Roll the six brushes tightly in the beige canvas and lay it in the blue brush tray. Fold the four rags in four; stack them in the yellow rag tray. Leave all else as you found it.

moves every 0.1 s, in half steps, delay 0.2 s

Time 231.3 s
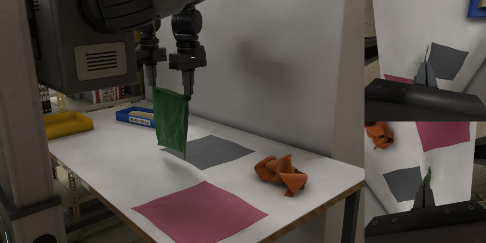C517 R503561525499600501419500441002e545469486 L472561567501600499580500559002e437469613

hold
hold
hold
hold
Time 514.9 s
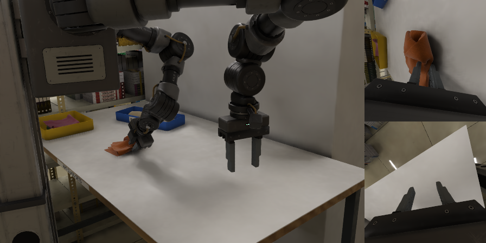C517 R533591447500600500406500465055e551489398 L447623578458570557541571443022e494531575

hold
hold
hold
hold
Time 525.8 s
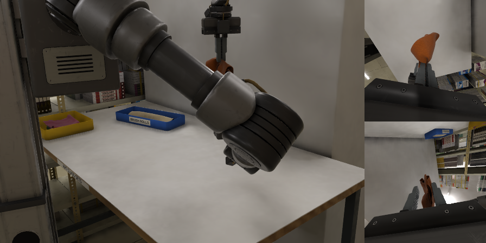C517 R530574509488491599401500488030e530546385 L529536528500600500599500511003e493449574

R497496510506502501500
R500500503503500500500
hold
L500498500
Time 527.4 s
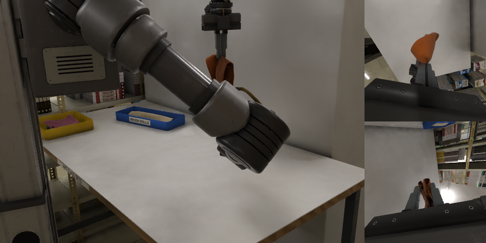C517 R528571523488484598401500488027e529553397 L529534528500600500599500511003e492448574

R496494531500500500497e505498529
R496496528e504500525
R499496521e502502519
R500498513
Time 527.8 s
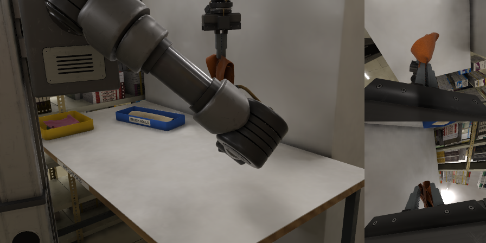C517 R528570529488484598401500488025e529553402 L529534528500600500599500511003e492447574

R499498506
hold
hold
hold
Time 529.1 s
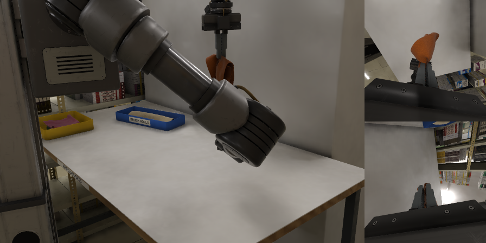C517 R527570532489484598401500488002e529554406 L529534528500600500599500511003e492448574

hold
hold
hold
hold
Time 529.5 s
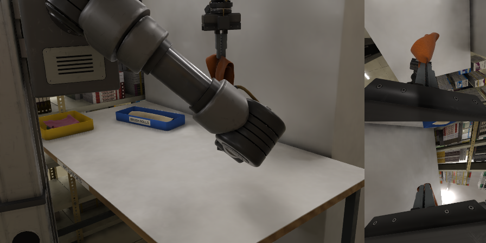C517 R528570532489484598401500488002e529554406 L529534528500600500599500511003e492448574

R499498496497500500500
R500498487494500499500
R501496482492500499500
R502496476489500499500
R503494475489500499500
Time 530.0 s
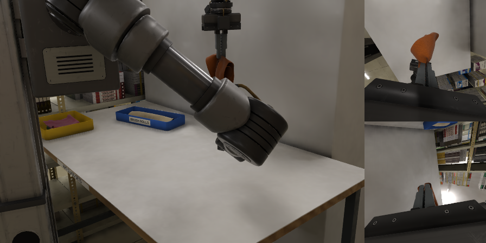C517 R528570530489486598401500489002e530553404 L529534528500600500599500511003e492448574

R502494476489500499500
R502494480492500499500
R502496486492500499500
R502496486492500499500
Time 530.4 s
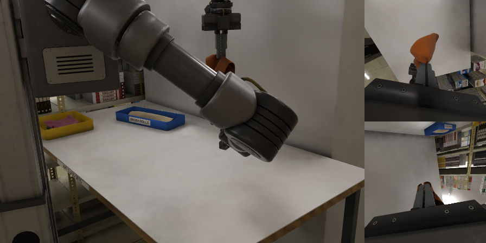C517 R528569526489494599401500489002e532548399 L529534527500600500599500511003e492448574

R502492483489500499500
R503488478484500499500
R505486474480500498500
R506484472480498498500
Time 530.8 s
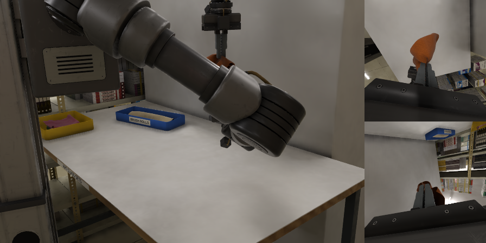C517 R529568523489501599401500489002e534545395 L529534528500600500599500511003e492448574

R505486471478498497500e524444476
R505486471478500497500e523442477
R506484472478500497500
R506488478483500498500
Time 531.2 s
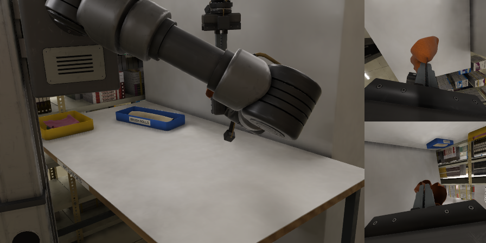C517 R530565517489515598401500489002e538536389 L529534527500600500599500511003e492448574

R505490484489500499500
R501496492494500499500
hold
hold
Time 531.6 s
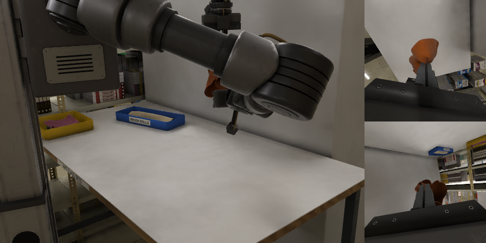C517 R531563513489525596401500489002e541527386 L529534528500600500599500511003e492448574

hold
hold
hold
hold
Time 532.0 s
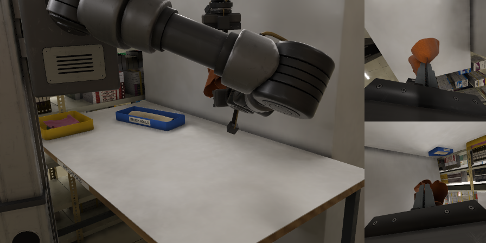C517 R531563513489525596401500489002e542526386 L529534528500600500599500511003e492448574

hold
R501494492492500499500 L500506500
R501488482483500498500 L500510500
R504480472473500498500 L497516500
R503478465468500497500 L497518500
R506472462466500496500 L500522500
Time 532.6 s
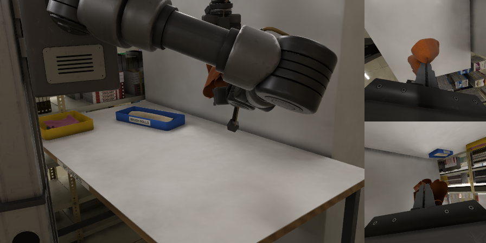C517 R531562511489530595401500489002e543523385 L530535528500600500599500511003e492448574

R505470464466500496500 L500522500
R504468466468500497500 L500522500
R502466470469498496500e515406519 L498520501
R502462473469498496500e512402521 L500522500e504510502
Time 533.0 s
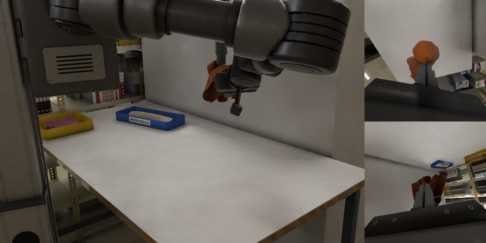C517 R532557504491550586401500489002e546508384 L529539527500600500599500511003e493451574

R503460475469500496500e508404527 L498520501
R501458479470500498500e505410532 L498520501
R502458483470500498500e501410537 L500520500
R500456490470500498500 L500522500
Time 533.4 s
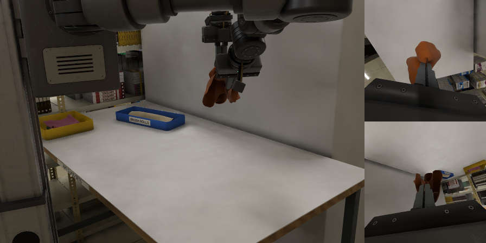C517 R532550499492567574401500489002e549489387 L529543527500600500599500511003e494453574

R501458492472500496500 L498524501
R502464496478500497500 L500516503
R500472497483500498500 L500512503502500499512
R498480497486500498500
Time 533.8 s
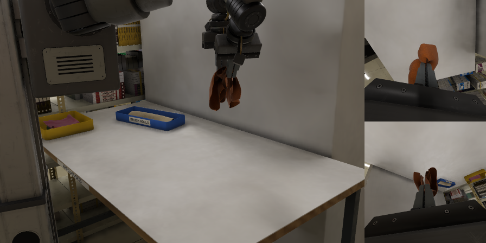C517 R533541496493580559401500489002e548472395 L529548527500600500599500511003e496456574

R500482497489500499500 L500504500501500502525
R500482497490500497500 L500502503
R500484500492500499500 L499500506500500500516
R498484501490500500500 L499498508
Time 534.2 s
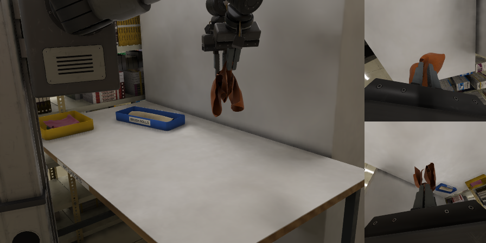C517 R533537495494586551401500489002e547464401 L529549528500600500599500511019e496457574

R498486501490500500500 L497498510499498498500
R498486501490500497500 L491494512494494499500
R498488501492500499500 L482488516486490498505
R500486500489500499500 L473490524479486496500
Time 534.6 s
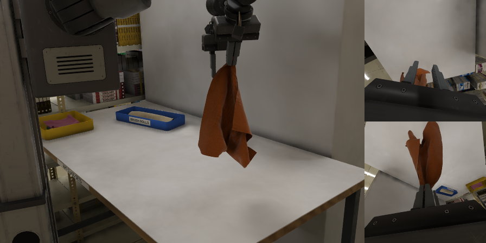C517 R533534495495589545401500489002e546459404 L529549529500600500599500511035e496457576

R498484501489500499500 L466498531475482494500
R500482503488498497500 L466510529472482494500
R500482503489498499500 L469516522468484492500
R503484500489496499500 L471526518467486490500
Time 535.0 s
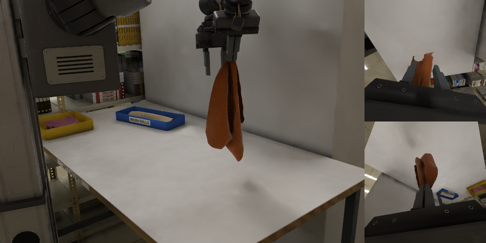C517 R533531495496592539401500489002e544455408 L525548533503599488598499520040e488460589

R503486498489494499500 L469530519467486490504
R502488499489492499500 L466534519469486489500
R501486502489494499500 L468536517469486489500
R501488502490494497500e487476523 L468538515469486489500
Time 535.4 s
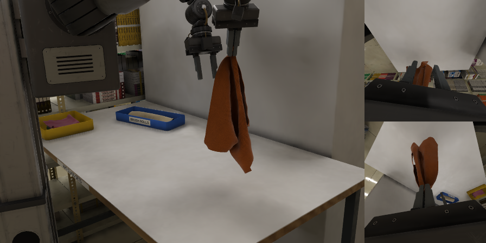C517 R533528495496595531401500486002e542450413 L519552537511594468595499530043e476471607

R503488500490492497500e487476523 L469540512467486490500
R503490500492492499500e487480523 L472540506469486486500
R503492500492492499500 L474542502469486483500
R504492499492490499500 L476544498469486483500
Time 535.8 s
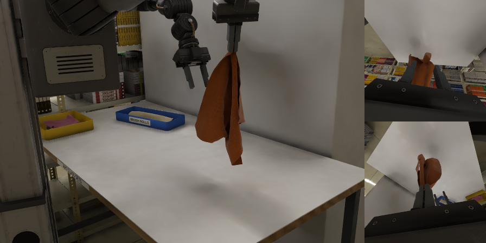C517 R534525496496597525402501481002e540446417 L513560540522584450592500540044e459485621

R504492502493488498500 L478542497469486483500
R501494502493488498500 L479542496471486482500e427564514
R503496500495490496500 L479544493470486480500e432558510
R503496500494490499500 L481546492468486482500
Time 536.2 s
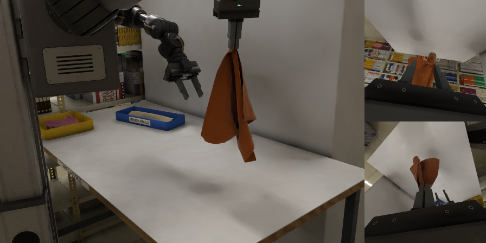C517 R534524496495598519403500475002e538443421 L508568540535569437588499548044e443500627

R504496502494488499500 L481546492469486483500
R504496502496490498500 L484536495476490486500
L488526497484492489500
R500498500499496498500 L496512498492496493500
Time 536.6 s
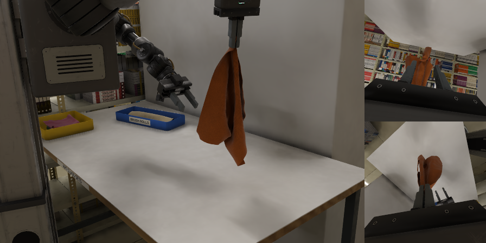C517 R535523496495599515405500468002e537441425 L504577539549551429583500556044e431511628

R499500498500498500500 L498504497496498498500
hold
hold
hold
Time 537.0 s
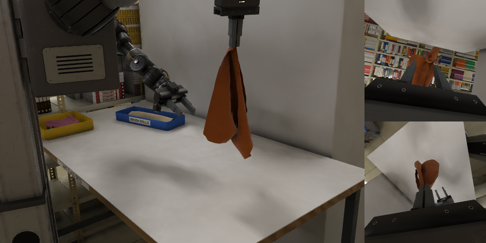C517 R535523497496599513406500465002e536441426 L502580539554542427581500559044e428516627

L500500500
hold
hold
hold
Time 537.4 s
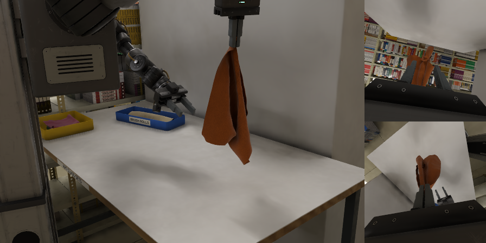C517 R535523497495599513406500465002e536441426 L502580539554542427581500559044e428516627

hold
hold
hold
hold
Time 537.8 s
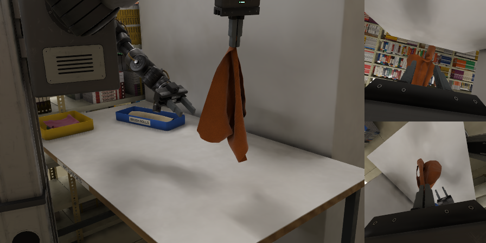C517 R535523496495599513406500465002e536441426 L502580539554542427581500559044e428516627

hold
hold
hold
hold
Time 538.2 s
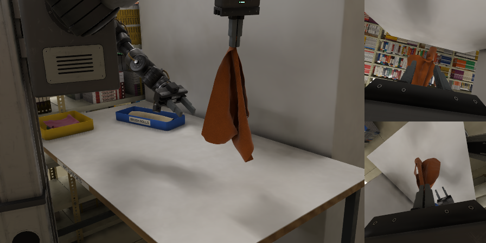C517 R535523497495599513406500465002e536441426 L502580539554542427581500559044e428516627

hold
hold
hold
hold
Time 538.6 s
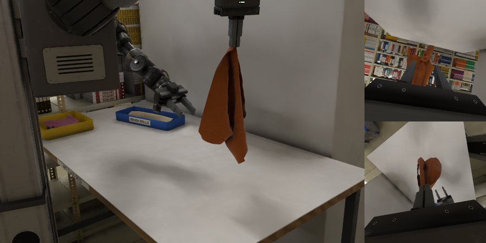C517 R535523497495599513406500465002e536441426 L502580539554542427581500559044e428516627

hold
hold
hold
hold
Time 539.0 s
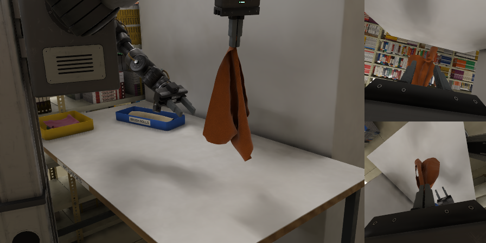C517 R535523497495599513406500465002e536441426 L502580539554542427581500559044e428516627

hold
hold
hold
hold
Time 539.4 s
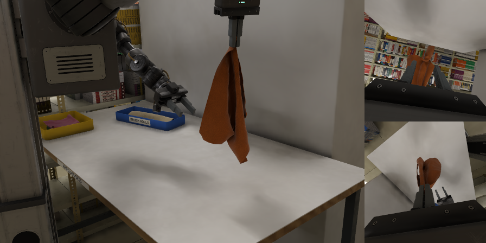C517 R535523497495599513406500465002e536441426 L502580539554542427581500559044e428516627

hold
hold
hold
hold
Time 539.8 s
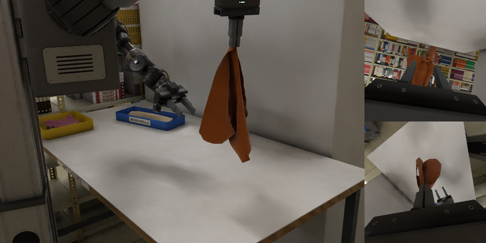C517 R535523497495599513406500465002e536441426 L502580539554542427581500559044e428516627

hold
hold
hold
hold
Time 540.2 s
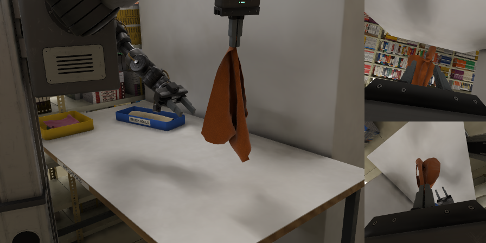C517 R535523497495599513406500465002e536441426 L502580539554542427581500559044e428516627

hold
hold
hold
hold
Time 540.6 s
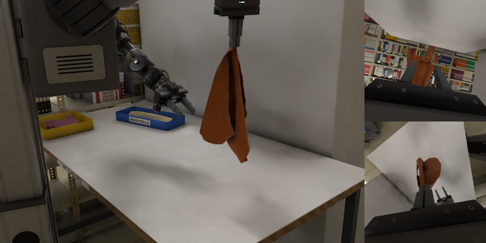C517 R535523497495599513406500465002e536441426 L502580539554542427581500559044e428516627

hold
hold
hold
hold
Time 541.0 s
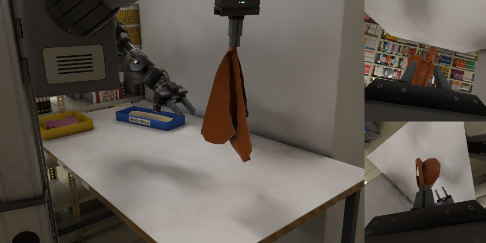C517 R535523497495599513406500465002e536441426 L502580539554542427581500559044e428516627

hold
hold
hold
hold
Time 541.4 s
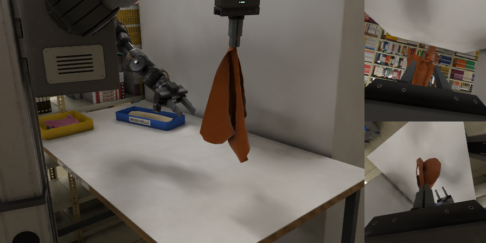C517 R535523497495599513406500465002e536441426 L502580539554542427581500559044e428516627

hold
hold
hold
hold
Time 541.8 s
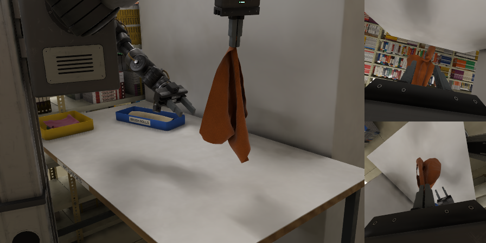C517 R535523497495599513406500465002e536441426 L502580539554542427581500559044e428516627

hold
hold
hold
hold
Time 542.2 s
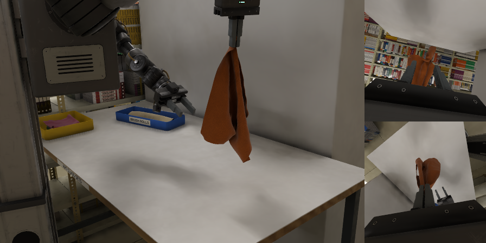C517 R535523497495599513406500465002e536441426 L502580539554542427581500559044e428516627

hold
hold
hold
R500498500497494500500
R501498502495486496500
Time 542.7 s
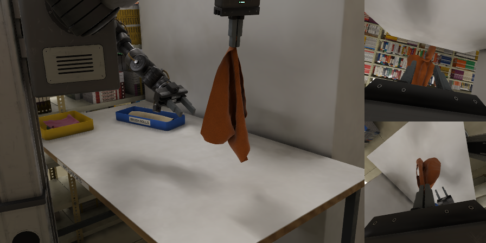C517 R535523497495599513406500465002e536441426 L502580539554542427581500559044e428516627

R501498502492478493500
R500498503491474492500
R500498503488470491500
R500496503488470491500
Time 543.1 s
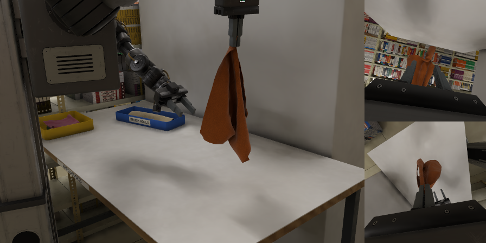C517 R535523497497600509410501456002e535440428 L502580539554542427581500559044e428516627

R500498503490470490500
R501498502490472490500
R501498502491472492500
R500498503489470493500
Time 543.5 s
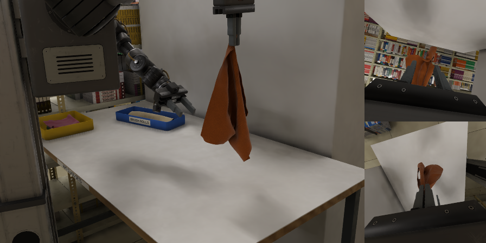C517 R535522498503600501423503437002e530436436 L502580539554542427581500559044e428516627

R500498503489470493500
R500496503490472490500
R500496503490472490500e473482524
R500498503493470491500
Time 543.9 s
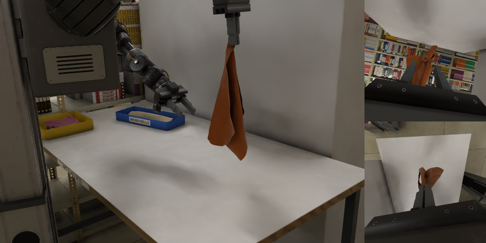C517 R535522498507600496435501424002e527434440 L502580539554542427581500559044e428516627

R500498503494470489500
R500498503497470487500
R501498502499470488500
R500498503499470488500
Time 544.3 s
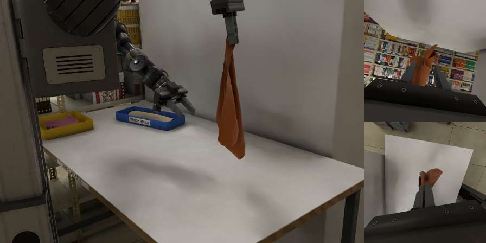C517 R535521499515599493452501413002e523431444 L502580539554542427581500559044e428516627

R501498504499470488500
R501498504497470487500
R501498504499472488500
R500498503499472488500e484484499
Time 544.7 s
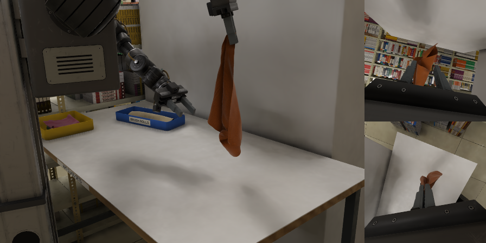C517 R536521499525597496470504405002e520429445 L502580539554542427581500559044e428516627

R500498503499470488500
R501498502497470487500
R500498503499470488500
R501498504499470488500
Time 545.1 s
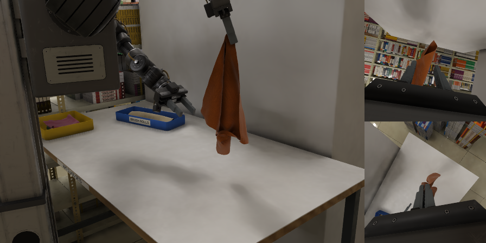C517 R536521500533594500490504401002e517426445 L502580539554542427581500559044e428516627

R501498504499470488500
R501498504499472488500
R501498502499482493500
R500500500
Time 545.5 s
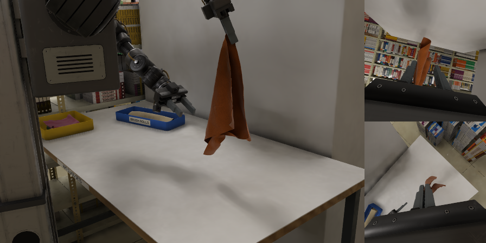C517 R536521501540592507511503401002e516425445 L502580539554542427581500559044e428516627

hold
hold
hold
hold
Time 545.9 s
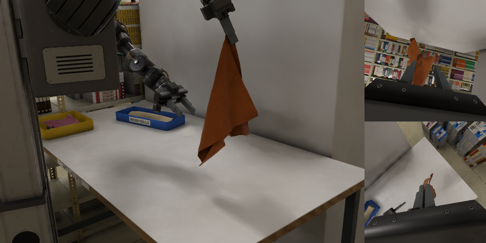C517 R536521501541591509516502401002e516424444 L502580539554542427581500559044e428516627

hold
R500498500501488494500
R500498503500478490500
R500498503500470487500
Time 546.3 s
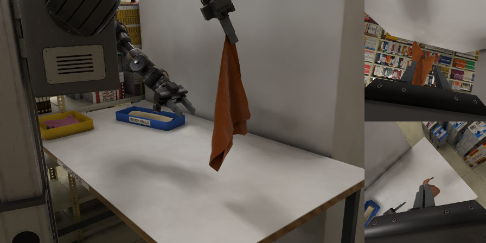C517 R536521501541591509516502401002e516425444 L502580539554542427581500559044e428516627

R500500503503470488500
R501500504507470489500
R501500504508470491500e510498474
R501498504508470491500
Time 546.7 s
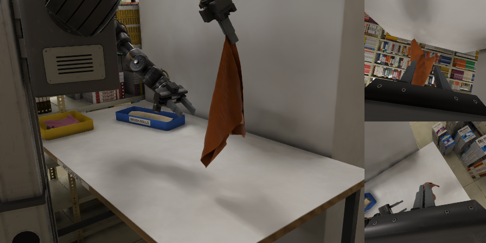C517 R536520502546587518535501406002e516424442 L502580539554542427581500559044e428516627

R500498503507470489500
R499500506507470489500
R501500504508470491500
R501500504508470491500
